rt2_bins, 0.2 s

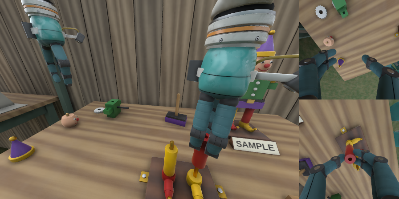R 363 9 924, -1 2 -100, -99 13 1, 16, tips 0 -17 145, 12 17 146, -12 16 146. L 358 402 1002, 0 0 -100, -26 -97 0, 60, tips 0 39 146, 12 -38 147, -12 -38 146. Base. Head 25 22. Camera 192 39 1058, 84 39 -38, 42 -91 0

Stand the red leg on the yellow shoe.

0 128 128 110 128 128 128 253 128 128 128 128 128 128 128 128 128 128 128 128 128 128 128 133 128 128 128 128 128 128 128 128 128 128 128 128 128 128
